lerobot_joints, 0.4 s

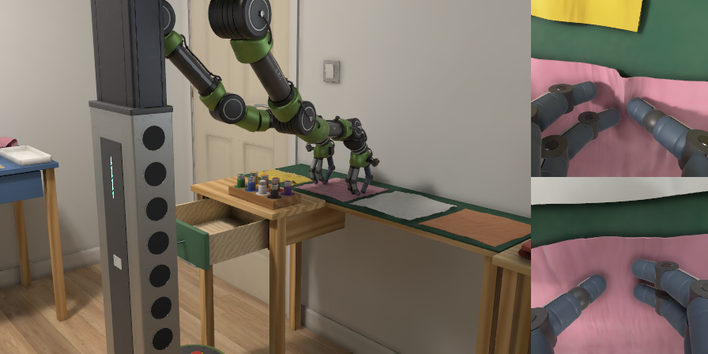R joints -14 36 47 -14 -46 -158, 719 -84 798, -1 0 -100, -100 3 1, 22, tips 0 -20 146, 12 19 147, -12 19 147. L joints -12 35 49 -12 -46 -161, 722 100 801, -1 0 -100, 100 3 -1, 14, tips 0 15 145, 12 -27 146, -12 -6 146. Torso joints 644. Base. Camera -813 -1392 1337, 62 75 -24, 77 -64 0
{"right_j1.pos": -13.8, "right_j2.pos": 35.7, "right_j3.pos": 47.4, "right_j4.pos": -13.8, "right_j5.pos": -45.5, "right_j6.pos": -158.4, "right_grip.pos": 17, "right_thumb_x.pos": 0.0, "right_thumb_y.pos": -20.0, "right_thumb_z.pos": 145.7, "right_index_x.pos": 11.5, "right_index_y.pos": 18.7, "right_index_z.pos": 146.7, "right_middle_x.pos": -11.5, "right_middle_y.pos": 18.9, "right_middle_z.pos": 146.6, "left_j1.pos": -12.0, "left_j2.pos": 35.0, "left_j3.pos": 49.0, "left_j4.pos": -11.7, "left_j5.pos": -45.8, "left_j6.pos": -161.2, "left_grip.pos": 11, "left_thumb_x.pos": 0.0, "left_thumb_y.pos": 15.0, "left_thumb_z.pos": 144.7, "left_index_x.pos": 11.5, "left_index_y.pos": -26.6, "left_index_z.pos": 146.2, "left_middle_x.pos": -11.5, "left_middle_y.pos": -6.0, "left_middle_z.pos": 145.6, "t1.pos": 643.7, "forward.pos": 0.0, "left.pos": 0.0, "turn_left.pos": 0.0}

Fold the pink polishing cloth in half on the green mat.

{"right_j1.pos": -13.7, "right_j2.pos": 35.6, "right_j3.pos": 48.3, "right_j4.pos": -13.4, "right_j5.pos": -46.6, "right_j6.pos": -158.9, "right_grip.pos": 41, "right_thumb_x.pos": 0.0, "right_thumb_y.pos": -35.3, "right_thumb_z.pos": 145.7, "right_index_x.pos": 11.5, "right_index_y.pos": 33.7, "right_index_z.pos": 146.8, "right_middle_x.pos": -11.5, "right_middle_y.pos": 34.1, "right_middle_z.pos": 146.7, "left_j1.pos": -12.1, "left_j2.pos": 34.7, "left_j3.pos": 50.3, "left_j4.pos": -11.6, "left_j5.pos": -46.8, "left_j6.pos": -161.3, "left_grip.pos": 40, "left_thumb_x.pos": 0.0, "left_thumb_y.pos": 34.4, "left_thumb_z.pos": 145.3, "left_index_x.pos": 11.5, "left_index_y.pos": -32.9, "left_index_z.pos": 146.1, "left_middle_x.pos": -11.5, "left_middle_y.pos": -33.0, "left_middle_z.pos": 146.8, "t1.pos": 643.8, "forward.pos": 0.1, "left.pos": 0.0, "turn_left.pos": 0.0}
